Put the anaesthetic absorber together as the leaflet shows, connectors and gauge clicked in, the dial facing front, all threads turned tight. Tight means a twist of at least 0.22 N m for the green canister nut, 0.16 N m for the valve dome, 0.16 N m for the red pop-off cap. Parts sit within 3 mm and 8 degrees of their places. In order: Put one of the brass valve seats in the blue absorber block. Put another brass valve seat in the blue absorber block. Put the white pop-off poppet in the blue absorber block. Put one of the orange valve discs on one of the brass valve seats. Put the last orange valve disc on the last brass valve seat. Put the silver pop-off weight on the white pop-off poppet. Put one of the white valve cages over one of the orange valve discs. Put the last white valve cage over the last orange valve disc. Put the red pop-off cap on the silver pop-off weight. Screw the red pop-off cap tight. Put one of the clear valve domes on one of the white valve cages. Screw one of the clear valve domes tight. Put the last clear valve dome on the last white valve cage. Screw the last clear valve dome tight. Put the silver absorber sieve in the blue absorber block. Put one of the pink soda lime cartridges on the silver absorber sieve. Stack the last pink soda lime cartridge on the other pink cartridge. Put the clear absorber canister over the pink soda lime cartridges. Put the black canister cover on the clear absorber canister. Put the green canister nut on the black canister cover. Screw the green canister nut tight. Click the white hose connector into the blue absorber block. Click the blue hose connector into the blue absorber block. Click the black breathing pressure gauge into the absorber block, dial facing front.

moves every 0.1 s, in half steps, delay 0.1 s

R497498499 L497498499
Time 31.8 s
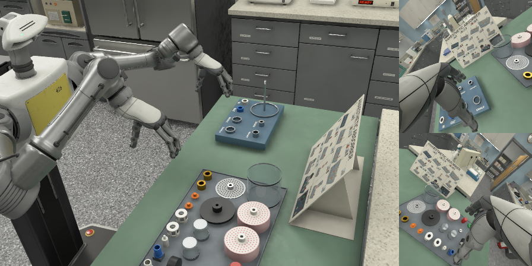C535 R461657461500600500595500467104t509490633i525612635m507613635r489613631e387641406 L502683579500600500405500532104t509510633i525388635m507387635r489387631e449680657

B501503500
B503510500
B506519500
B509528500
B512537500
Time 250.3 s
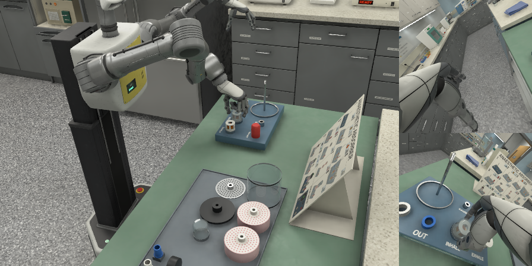C535 R526722600500600500586500449033t513517634i517585636m507547580r489543571e483617545 L541674719499600500400499496104t509510633i525388635m507387635r489387631e461674767

hold
R497488499i500499500
R497476499t500505499i500494499m500500499r500500499
R497464499t500501500i499499500m499500500r500501500
R497458499
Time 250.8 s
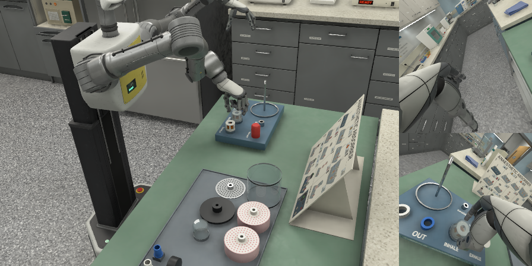C535 R526717600500600500586500449029t514520634i516582635m507547580r489543571e481614544 L541674719499600500400499496104t509510633i525388635m507387635r489387631e461674767

R497460499i500502500r500500501
R497466499
R497480499
R497492499m501500500
hold
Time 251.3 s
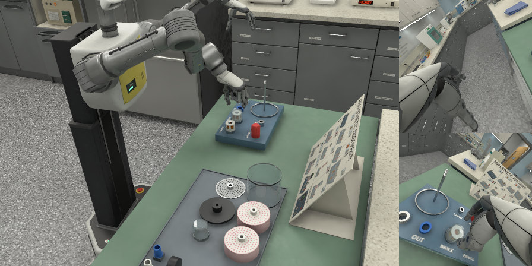C535 R526710600500600500586500449032t513518634i516584635m506547580r489543572e479610543 L541674719499600500400499496104t509510633i525388635m507387635r489387631e461674767

hold
hold
Re511538476
Re521576452
Re521592448
Re518596455
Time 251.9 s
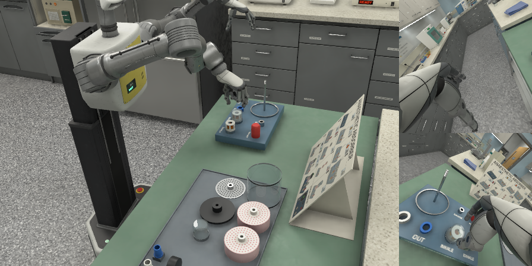C535 R526710601500600500586500449032t513518634i516584635m507547580r489543572e482622535 L541674719499600500400499496104t509510633i525388635m507387635r489387631e461674767

Re515598463
Re512602467
Re509604475
Re506608482
Re503596492
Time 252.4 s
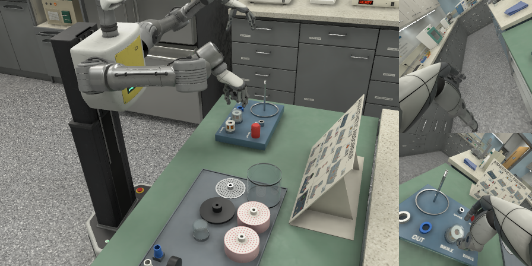C535 R526710601500600500586500450032t513518634i516584635m507547580r489543572e484649527 L541674719499600499400499496104t509510633i525388635m507387635r489387631e461674767

R499500498
hold
hold
hold
hold
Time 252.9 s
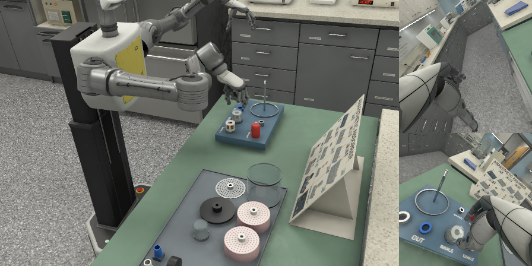C535 R526710601500600500586500449032t513518634i516584635m507547580r489543572e484655526 L541674719499600500400499496104t509510633i525388635m507387635r489387631e461674767

R492482475500494500500e488464477
R485468450500488500500e472446445
R476468423502480499500e452464418
R472478403502476499500e434482396
R471490393500472500500e419510387
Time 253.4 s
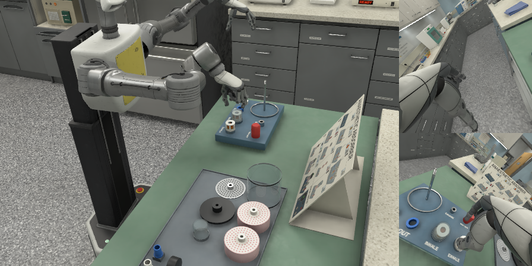C535 R522705585500600500592500462032t513518634i516584635m507547580r489543572e474646508 L541674719500600499400499496104t509510633i525388635m507387635r489387631e461674767

R471496393500472500500
R472498394500472500500
R472498394500472500500
R470498393501474502500
R470498393500474500500e376484429
